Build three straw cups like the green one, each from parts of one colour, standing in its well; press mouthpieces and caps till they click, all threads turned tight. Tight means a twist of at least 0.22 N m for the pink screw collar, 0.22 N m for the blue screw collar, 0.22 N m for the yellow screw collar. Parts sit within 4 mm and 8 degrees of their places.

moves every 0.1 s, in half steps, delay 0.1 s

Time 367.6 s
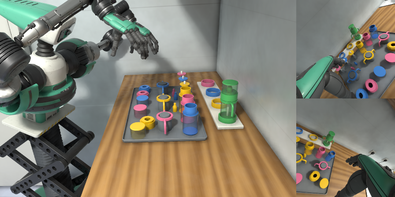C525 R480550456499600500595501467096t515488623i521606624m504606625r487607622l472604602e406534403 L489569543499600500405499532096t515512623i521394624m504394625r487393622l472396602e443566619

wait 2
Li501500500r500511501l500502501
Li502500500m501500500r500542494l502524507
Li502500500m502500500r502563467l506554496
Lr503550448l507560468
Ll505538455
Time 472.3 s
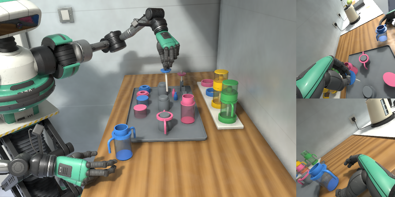C525 R457618405561534571576500435074t515502624i524591625m506592625r490540566l479539560e327591373 L511574495500600501456500590002t514462625i524443626m506448625r490459561l479460556e453561574

L449490407m500499501e529478467
Re500494500 L446488406r500500501e528472462
L446490406e529470455
L449488407e530470450
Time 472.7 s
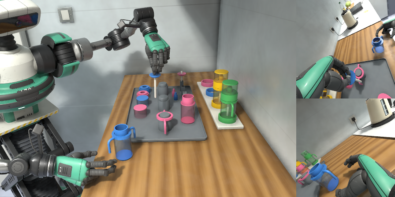C525 R457618405561534571576500435074t515502624i524591625m506592625r490540566l479539560e327590373 L500572475500600501456500590002t515463624i524443625m506447625r491459563l479460558e459556567

L448488405498502501500m500500499
L446488406
L445490407i499503499m500501499
L446488406t501496499r499500499l500500499e522464426
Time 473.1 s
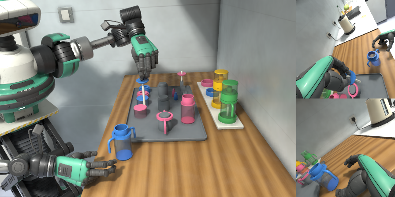C525 R457618405561534571576500435074t515502624i524591625m506592625r490540566l479539560e327590373 L489569454500600500457500590002t515463624i524443625m506447625r491459564l479460558e466550555

L449488407t501494499i499504499m500502500r499500498l500500498e517460421
L450488409r500500497e511462419
L451492413498500501500m500502499l501499498
L462508435t501497499i499503499r500499498l501499498
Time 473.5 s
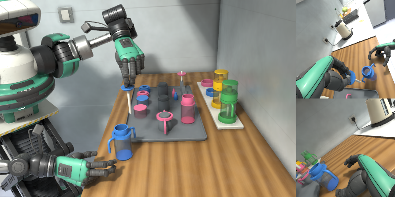C525 R457618405561534571576500435074t515502624i524591625m506592625r490540566l479539560e327590373 L478567434500600500457500590001t515462624i524443626m507448625r490459562l478460556e470542538

L477520461m500501499
L491516484
L497506497t500498499m500499500r500500501l500501501
Li500502499
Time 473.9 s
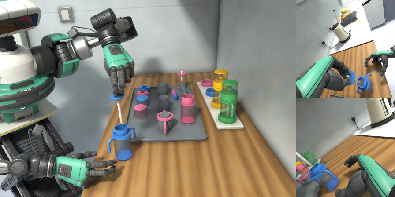C525 R457618405561534571576500435074t515502624i524591625m506592625r490540566l479539560e327590373 L472570424500600500457500590001t515462624i524443626m507449624r490458560l479459554e471540529

Lt500499500m500499501r500501502l500501502
L500504500
L503530501497500505500t501497499i499503499
L504560501497500509500t501498500
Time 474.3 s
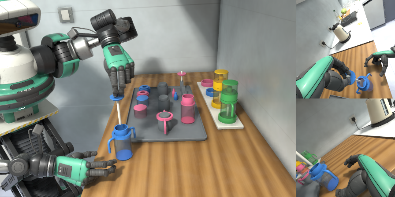C525 R457618405561534571576500435074t515502624i524591625m506592625r490540566l479539560e327590373 L472570424500600500457500590002t514463624i524443625m507448625r490459562l478460556e471540529

L503582501i499502500
L503590501499500503500t501499500r500500501e506528513
L498582501e503520510
L498564501i500502499l501500501
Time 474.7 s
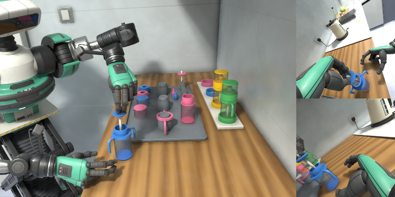C525 R458618405561534571576500435074t515502624i524591625m506592625r490540566l479539560e327590373 L472586424496600498457500590002t515462625i524443626m507448625r490459562l478460556e472547531

L498542501r500500501
L500524500t500499500l500500501
L500510500t500499500i499500500l499500500
Lt500501500i500499500r500500499l500500499
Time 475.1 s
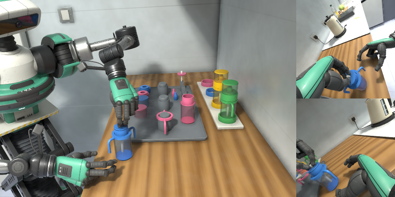C525 R457618405561534571576500435074t515502624i524591625m506592625r490540566l479539560e327590373 L472596424496600498457500590002t515463625i524443626m507448625r490459563l479460557e473550532

Lt500502500i500498500m500498500l500500499
Lt500503500i500498500m500497500
Lt500504500i500497500m500496500
Lt500507500i500495500m500492500r500500501
Lt500508500i500494500m500491500r500500502l501500502
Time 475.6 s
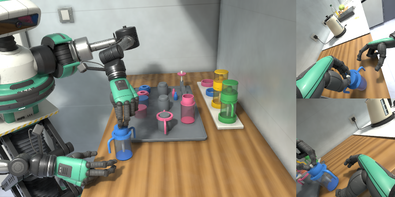C525 R457618405561534571576500435074t515502624i524591625m506592625r490540566l479539560e327590373 L472597424496600498457500590006t515464624i524441626m506445625r490459562l478460557e473550532

Lt500508501m500494501
Lt500506501r500500502
L501496502t500508500i500496500m500496501l500500501
L500470506t500510500i500493500m500489501r500500501
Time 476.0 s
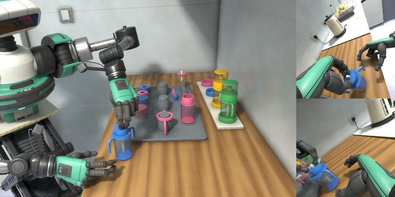C525 R457618405561534571576500435074t515502624i524591625m506592625r490540566l479539560e327590373 L472597424496600498457500590020t515472625i524435626m506438625r490459565l479460558e473550532

L501444515500502500500t500511500i500488500m500483500
L505454547500512500500t500513500i500485500m500483500l500500501
L509484581500524500500t500515500i500484500m500484500
L514508601499532498500i500489500
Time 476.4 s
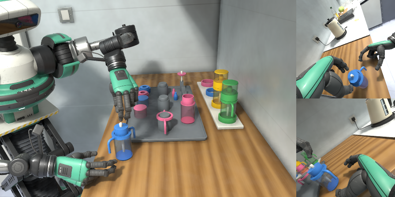C525 R457618404561534571576500435074t515502624i524591625m506592625r490540566l479539560e327590373 L472589428496600498460500592047t515484625i524423626m506421626r490459566l479461559e472549537

L514518607499532498500
L512522610500532500500
L512522608502532499500
L512522608502532499500
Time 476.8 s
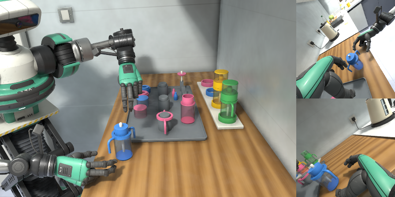C525 R458618405561534571576500435074t515502624i524591625m506592625r490540566l479539560e327590373 L475592451496600498482501598068t515495625i524412626m507412626r490459566l478461560e465557558

L512522608502532499500
L512522610502534499500
L512522610500534500500
L512522608500532500500e446524547
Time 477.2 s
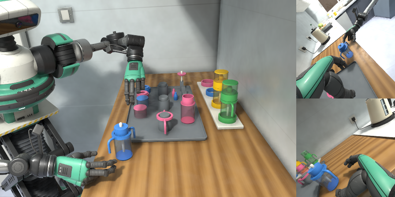C525 R457618405561534571576500435074t515502624i524591625m506592625r490540566l479539560e327590373 L478596474497600499506501600069t515496625i524412626m507412626r490459566l478461560e453562575

Re500506500 L512524608502532499500e450526539
L514524607502532499500e454520534
L514520609502532499500e459512528
L510524610502532499500e463512522
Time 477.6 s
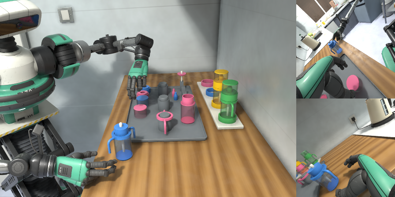C525 R458618405561534571576500435074t515502624i524591625m506592625r490540566l479539560e327590373 L480601497498600499530501596069t515496625i524412626m507412626r490459566l478461560e441567584

L512524610502534499500e468512519
L512522610502534499500e475510514
L512522610502532499500e478508511
L512522608502532499500e483504507
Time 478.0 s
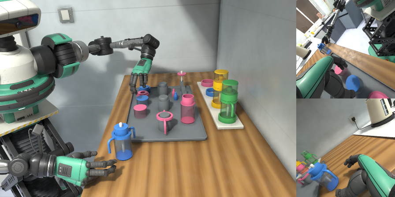C525 R457618405561534571576500435074t515502624i524591625m506592625r490540566l479539560e327590373 L482606520499600499552501586069t515496625i524412626m507412626r490459566l478461560e434569588

L512522608502532499500e489502506
L512524610504532499500e493492504
L512522608504532499500e495472504
L511520593502528499500e499464503
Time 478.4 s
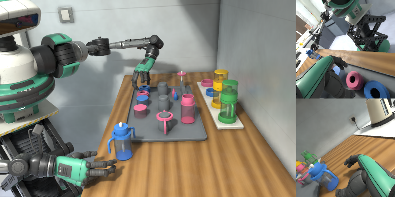C525 R457618405561534571576500435074t515502624i524591625m506592625r490540566l479539560e327590373 L485611543500600499570501571069t515496625i524412626m507412626r490459566l478461560e430570590

L509516573502524499500e504466499
L507508542e502478499
L503502516
hold
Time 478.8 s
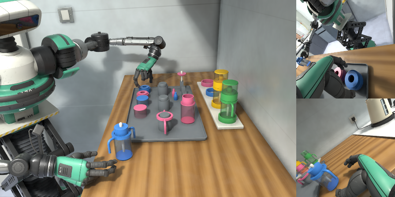C525 R458618405561534571576500435074t515502624i524591625m506592625r490540566l479539560e327591373 L487614558500600499581501559069t515496625i524412626m507412626r490459566l478461560e430563590

hold
L499516498
L499534498e504486499
L499542498
